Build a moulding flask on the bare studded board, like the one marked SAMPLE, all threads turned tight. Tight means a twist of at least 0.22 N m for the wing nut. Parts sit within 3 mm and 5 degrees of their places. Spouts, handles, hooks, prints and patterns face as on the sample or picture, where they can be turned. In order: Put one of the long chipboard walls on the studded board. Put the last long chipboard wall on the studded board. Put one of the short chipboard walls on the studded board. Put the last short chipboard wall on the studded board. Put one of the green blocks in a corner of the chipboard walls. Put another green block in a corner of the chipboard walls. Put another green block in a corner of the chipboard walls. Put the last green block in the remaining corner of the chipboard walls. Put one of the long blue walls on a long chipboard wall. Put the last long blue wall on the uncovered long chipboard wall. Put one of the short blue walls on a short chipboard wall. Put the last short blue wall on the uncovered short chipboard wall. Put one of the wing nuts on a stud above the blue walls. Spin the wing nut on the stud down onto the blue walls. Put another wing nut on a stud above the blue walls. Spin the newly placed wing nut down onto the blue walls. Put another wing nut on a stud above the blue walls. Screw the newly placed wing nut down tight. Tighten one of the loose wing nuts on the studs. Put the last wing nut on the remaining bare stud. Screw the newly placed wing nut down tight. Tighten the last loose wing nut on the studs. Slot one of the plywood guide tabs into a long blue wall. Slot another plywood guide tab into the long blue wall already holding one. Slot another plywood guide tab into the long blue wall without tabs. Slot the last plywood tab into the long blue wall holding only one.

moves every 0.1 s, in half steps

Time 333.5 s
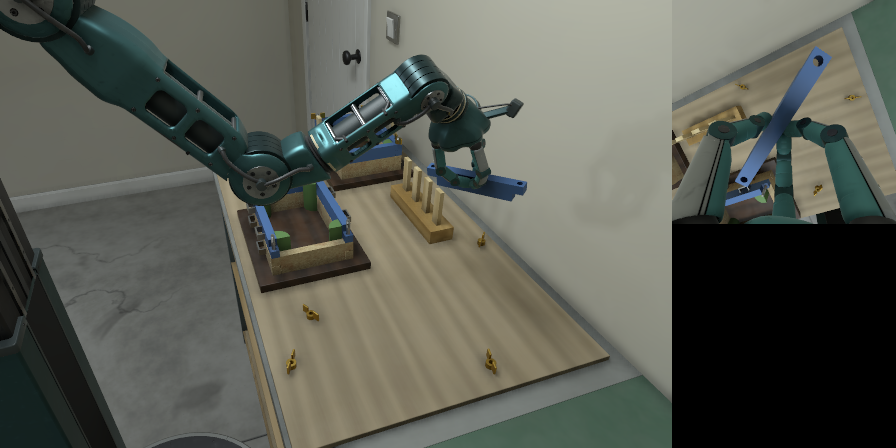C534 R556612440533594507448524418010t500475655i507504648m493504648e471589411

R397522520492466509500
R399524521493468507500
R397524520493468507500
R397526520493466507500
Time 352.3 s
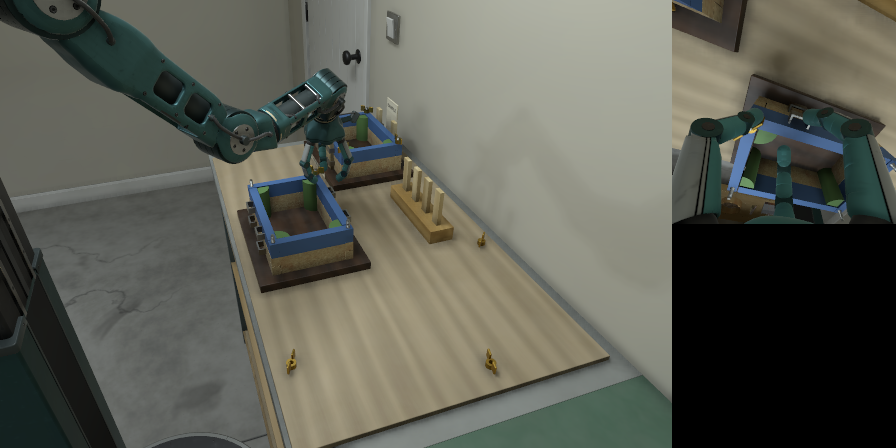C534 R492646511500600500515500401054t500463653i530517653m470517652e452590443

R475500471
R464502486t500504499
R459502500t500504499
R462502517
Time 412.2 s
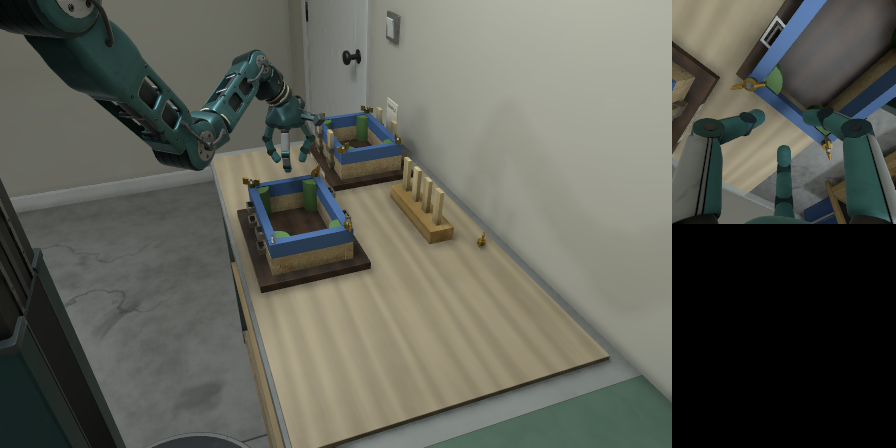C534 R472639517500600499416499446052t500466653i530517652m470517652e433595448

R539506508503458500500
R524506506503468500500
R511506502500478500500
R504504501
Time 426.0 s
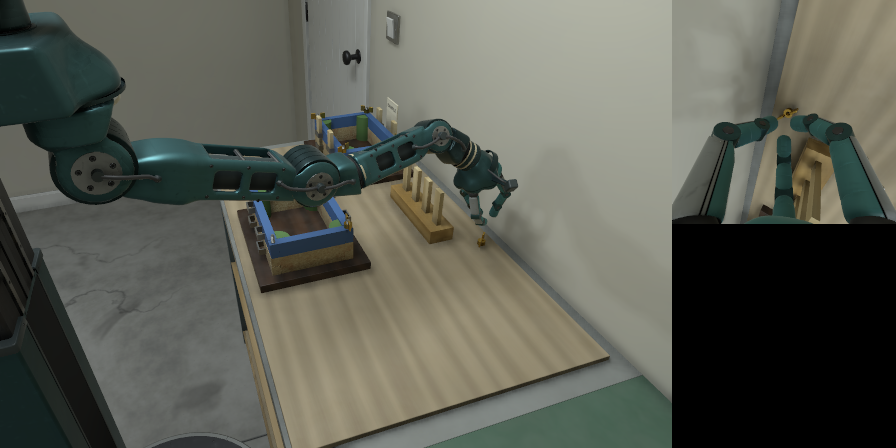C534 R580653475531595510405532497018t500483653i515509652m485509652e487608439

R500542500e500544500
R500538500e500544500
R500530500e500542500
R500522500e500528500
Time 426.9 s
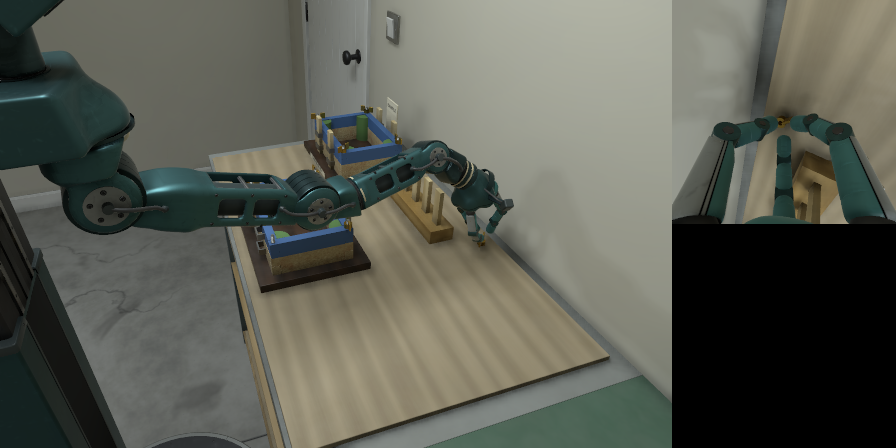C534 R580663475531595510405532497018t500483653i515509652m485509652e487620439

hold
R500508500
R500514500501498501500
R500522500
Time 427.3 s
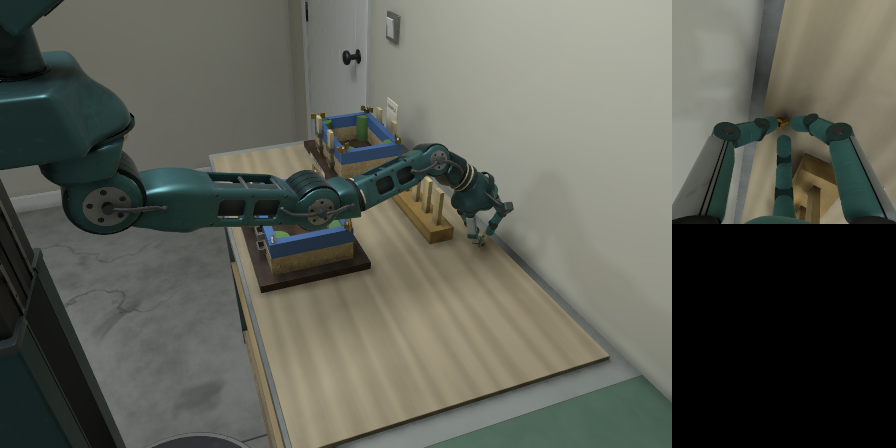C534 R580665475531595510405531497018t500483653i515509652m485509652e487620439

R500526500
R500528500
R500524500
R500518500
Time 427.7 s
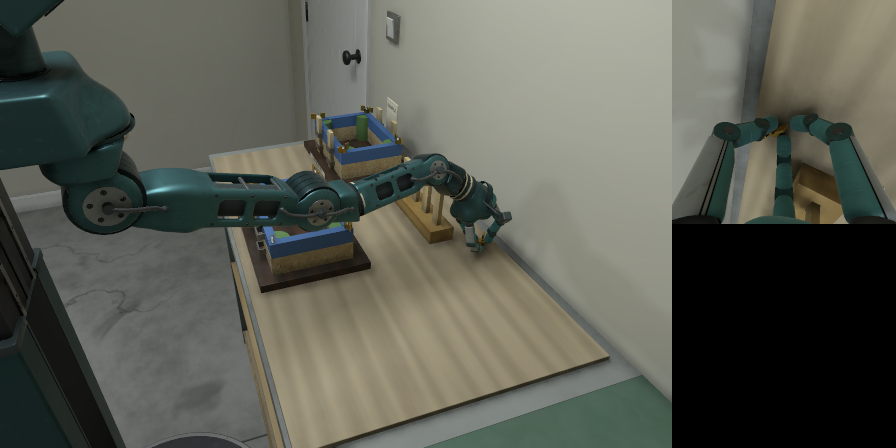C534 R580670475530595510405531497018t500483653i515509652m485509652e487620438

R500514500
hold
hold
Rt500503500i499499500m502499500
Rt500505500i497498500m504498500
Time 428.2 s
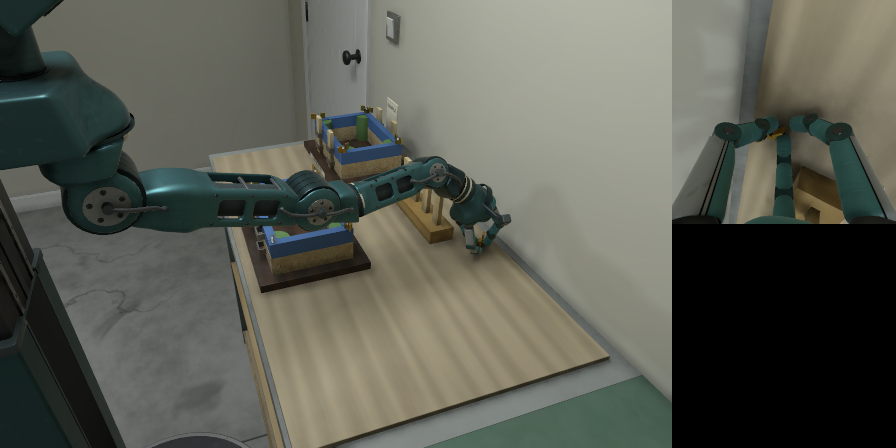C534 R580672475531595510405531497016t500484653i515508652m486508652e487620438

Rt500505500
R500502500t500505500i497498500m504498500
Rt500505500i497498500m504498500
Rt500505500i497498501m504498500
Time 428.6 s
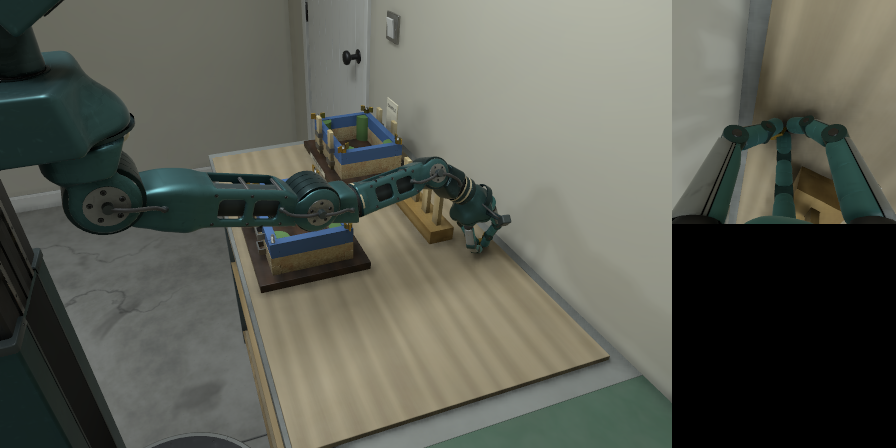C534 R580672475531595510405531497007t500490653i511507652m489506653e487620438

Rt500501500i497498501m501500500
Ri496498500
Ri495497499
Rt500503499i498499499m503499499
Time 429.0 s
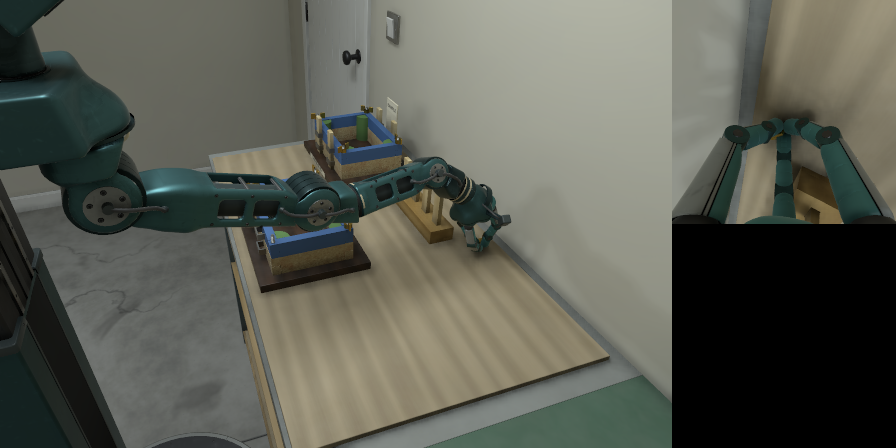C534 R580672475531595510405531497003t500490653i507504653m490506653e487620438

Rt500513493i487492491m516491491
Rt500523485i475486479m528484479
Rt500529480i468482470m534480469
Ri471483472
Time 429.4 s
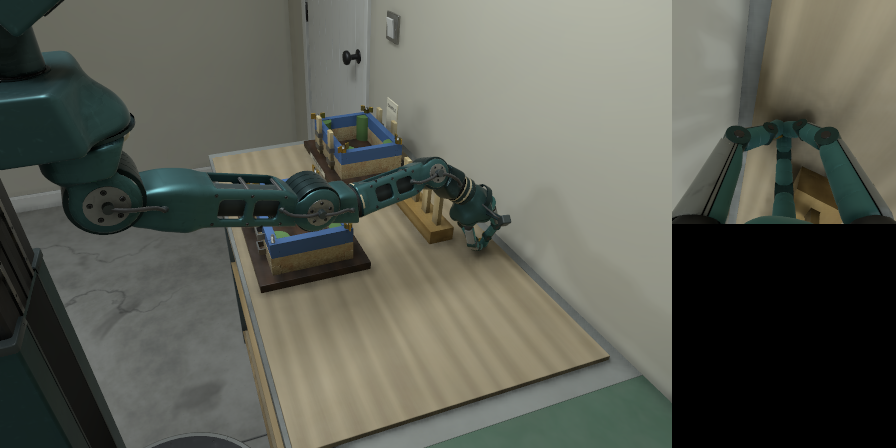C534 R580672475530595510405531497000t500493652i504502650m492505652e487620438

Rt500527481i472484474
hold
Ri472484475
hold
R500496500
R500488500e500490500
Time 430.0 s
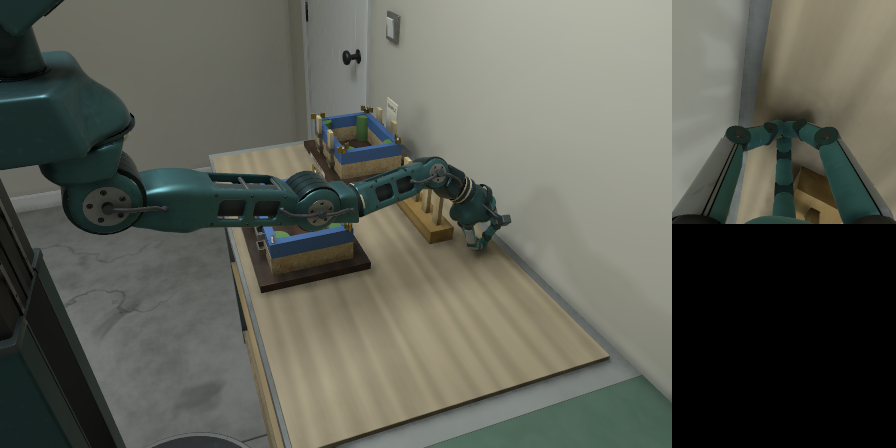C534 R580672475530595510405531497000t500493652i504502650m492505652e487620438

R500478500e500476500
R500468500e500466500
R499462499e500464500
R500454500e499462501
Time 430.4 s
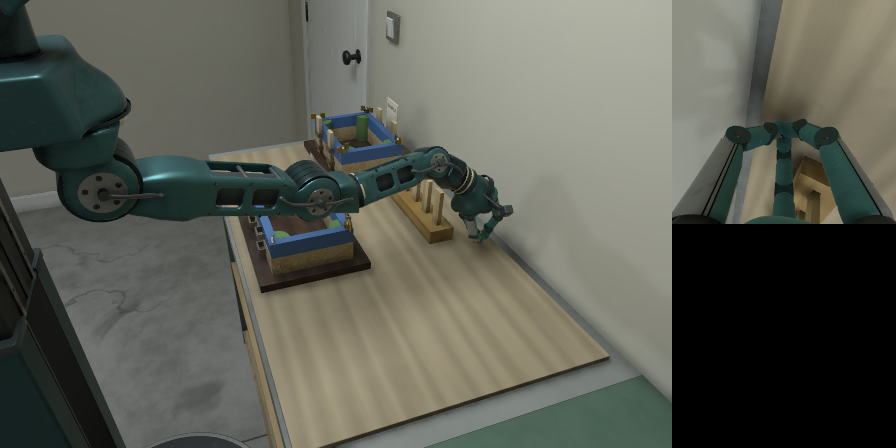C534 R580665475531595510405531497000t500493652i504502650m492505652e487614438

R500450500i473485476m533480469e500464500
R500456500e500466500
R499466499e500466500
R500464500e500462500
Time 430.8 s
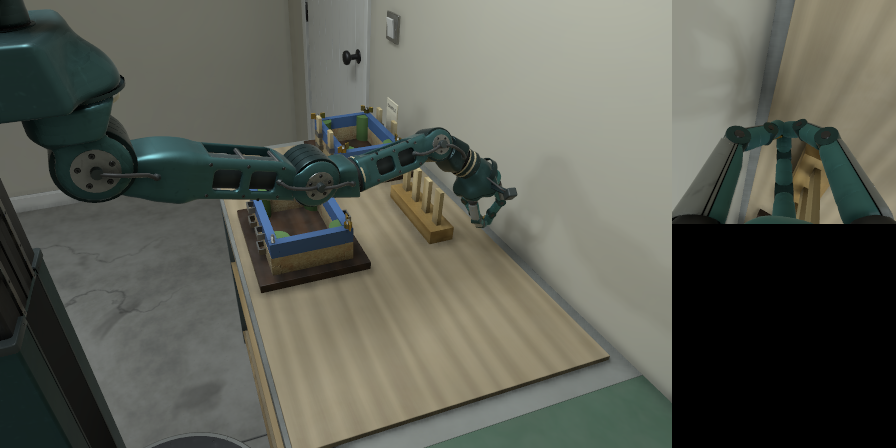C534 R580656475530595510405531497000t500493652i504502650m492505652e487606438

R500464500e500462500
R500462500e499462501
R500462500e499462501
R500462500m533480469e500464500
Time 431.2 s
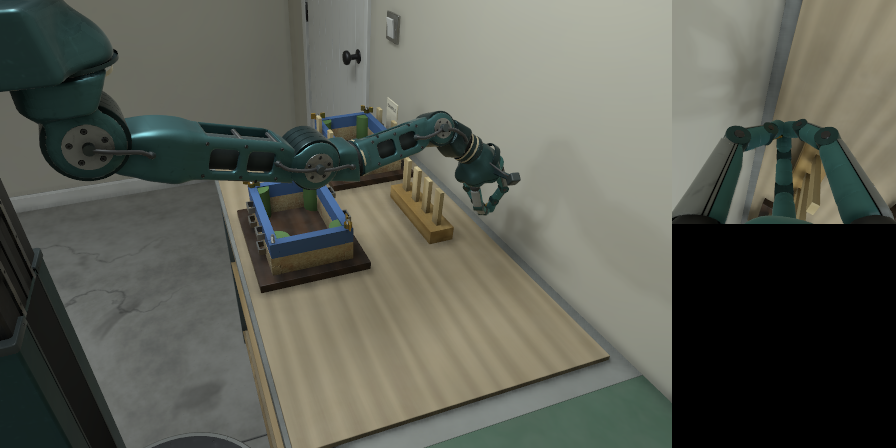C534 R580647475531595510405531497000t500493652i504502650m492505652e487597438

R500464500i473485477m533479469e499466501
R500466500t499527481m533479469e500466500
R500468500t499527481m533479468e500466500
R500466500m533479468e497466500
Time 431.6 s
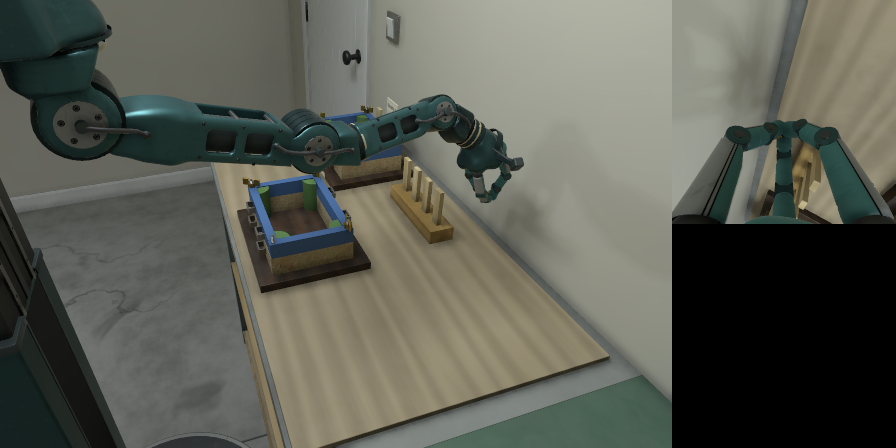C534 R580640475531595510405531497000t500493652i504502650m492505652e487590438

R499464499t499527481m533479468e497466500
R499460499t499527481m533479468e499462501
R500460500t499527481m533479468e500460500
R500462500t499527481m533479468e500462500
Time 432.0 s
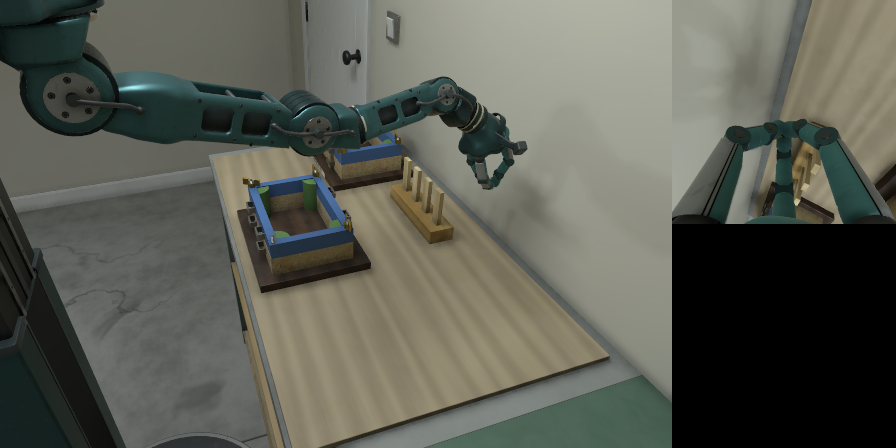C534 R580631475531595510405531497000t500493652i504502650m492505652e487581438

R500464500t499527481m533479468e500462500
R500462500t499527481i474485477m533479468e500462500
R500460500t499527481m533479468e500462500
R500460500t499527481m533479468e500462500
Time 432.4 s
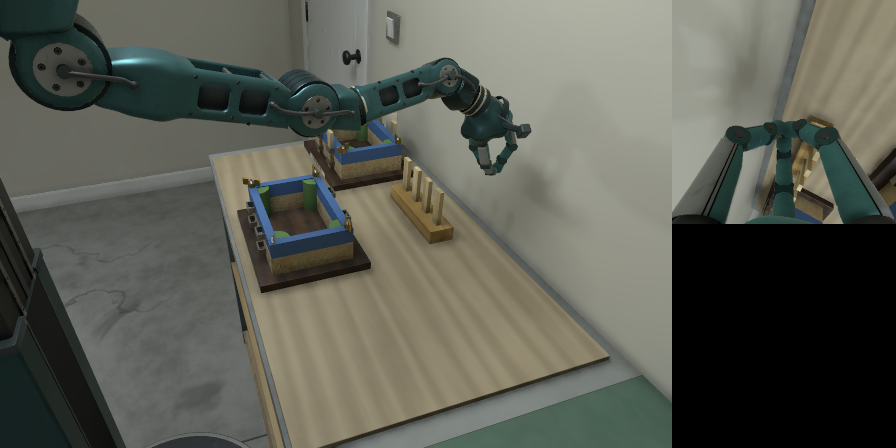C534 R580623475531595510405531497000t500493652i504502650m492505652e487573438

R500462500t499527481m533479468e500462500
R500464500t499527481m533479468e499462501
R500464500t499527481i474485478m533479468e499462501
R500462500t499527481m533478468e499462501
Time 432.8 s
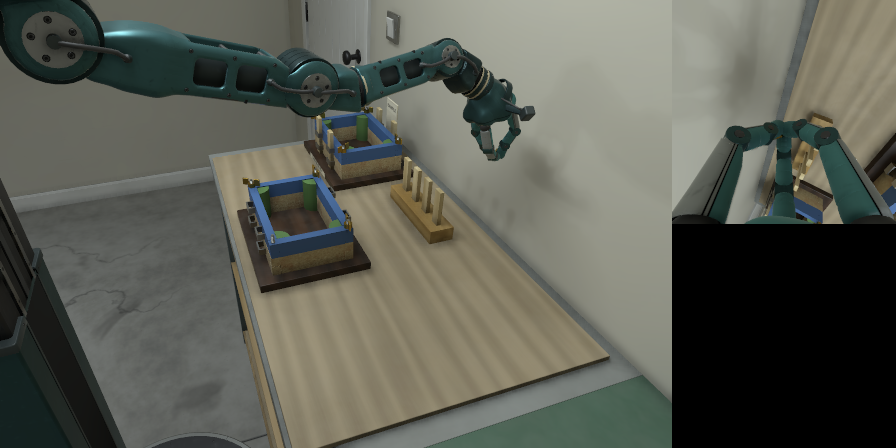C534 R580615475531595510405531497000t500493652i504502650m492505652e487564438

R500462500t499527481m533478468e500464500
R500466500t499527480m533478467e500466500
R500470500t499527480m533478467e499466501
R500476500t499527480m533478467e499466501
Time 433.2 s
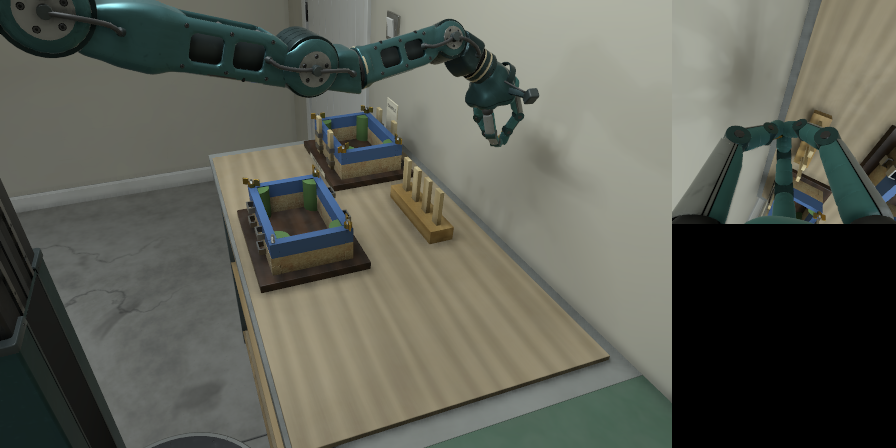C534 R580607475531595510405531497000t500493651i504502650m492505652e487557438

R500486500t499527480m533478467e500474500
Rt499527480i474486478m533478467e499488499
R500498500t499527480m533478467
Rt499527480m533478467
Rt499527480i474486478m533478467
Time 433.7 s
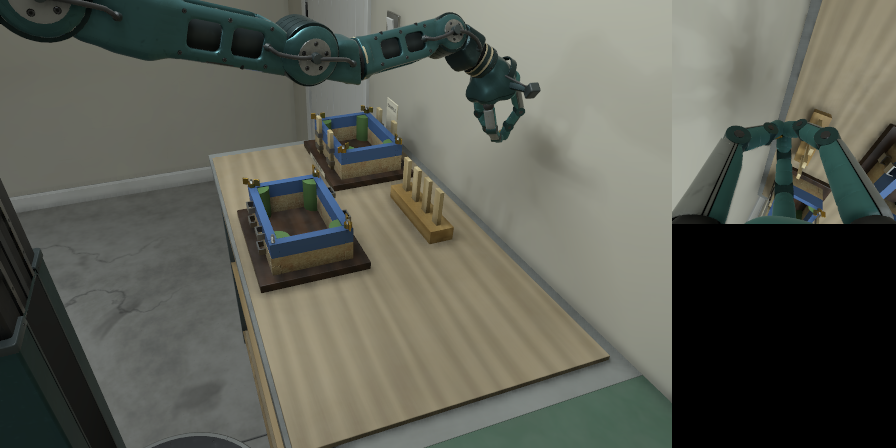C534 R580606475530595510405531497000t500493651i504502650m492505652e487553438

Rt499527481m533478467
R496498499500502500500t499527481m533478467
R479500494501504501500t499527481i474486479m533478467
R457506490501508501500t499527481i474486479m533478467
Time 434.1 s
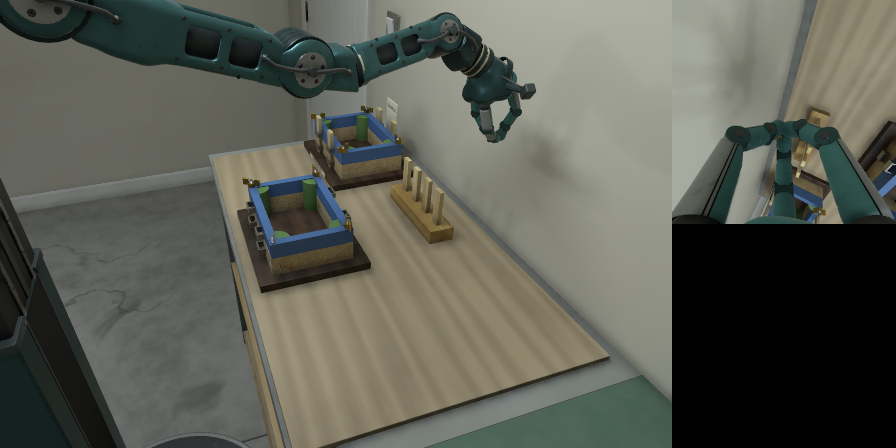C534 R577606474530595510405530499000t500493651i504502650m492505652e485558438

R433512484503508503500t499527481i474486479m533478467
R417516481503508503500t499527480m533478466
R408520475502510504500t499527480m533478466
R406522476502510504500t499527480m533478466
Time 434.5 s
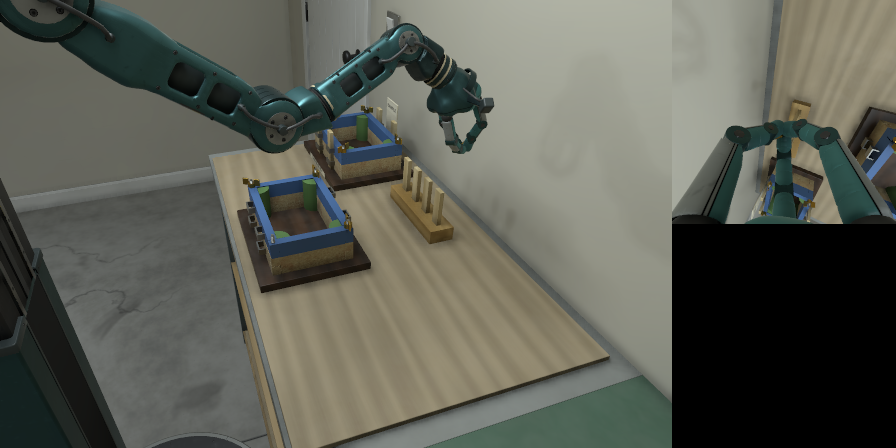C534 R559610470529595510404529506000t500493651i504502650m492505652e473579434

R404524477502508504500t499527480m533478466
R406524476502508504500t499527480i475486479m533478466
R407524477502508504500t499527480m533478466
R407526477502508504500t499527480m533477466
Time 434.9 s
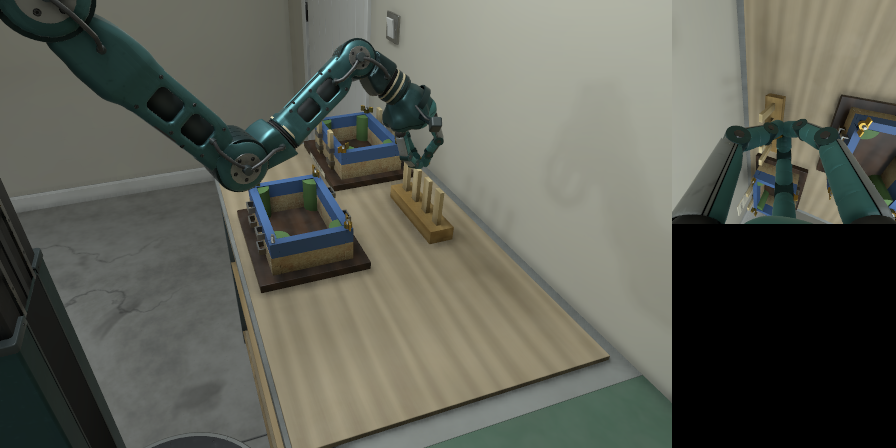C534 R538615465528596510404526512000t500493651i504502650m492505652e458594429

R406526476502508504500t499527480i475486479m533477466
R406526476502508504500t499527480i475486479m533477466
R406526478500508506500t499527480i475486479m533477466
R406528478500508506500t499527480i475486479m533477465
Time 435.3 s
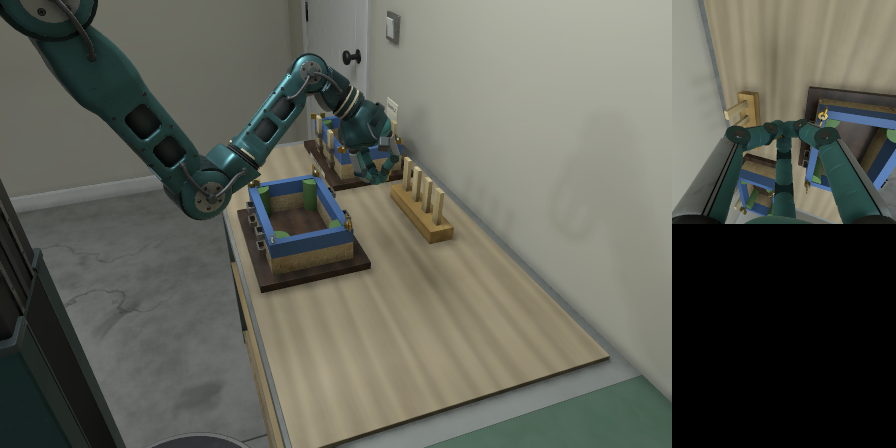C534 R519620461526596510405524518000t500493651i504502650m492505652e443603423

R407528477502508504500t499527480m533477465
R407528477502508504500t499527480m533477465
R407528477502508504500t499527480i475486480m533477466
R407528477502508504500t499527480i475487480m533477466
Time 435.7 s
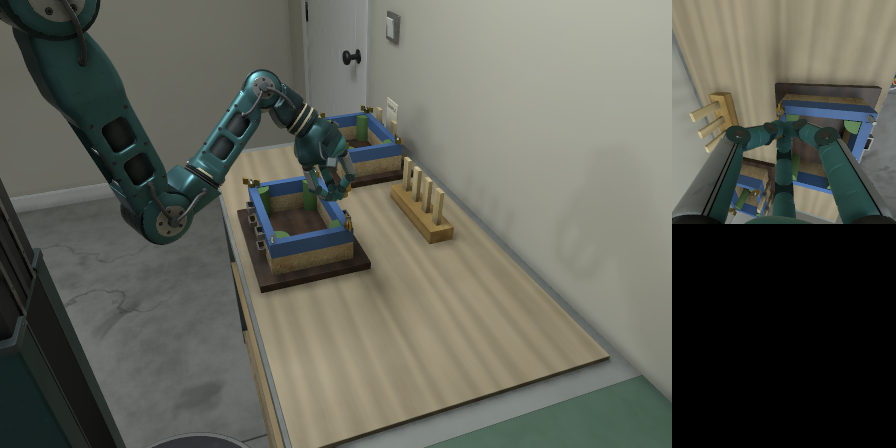C534 R496627455524596510405521525000t500493651i504502650m492505652e427609414

R407528477502508504500t499527480m533477465
R407528477502508504500t499527480i475487480m533477465
R407530477502508504500t498528480i475487480m533477465
R410530477502510504500t498528480i475487480m533477465
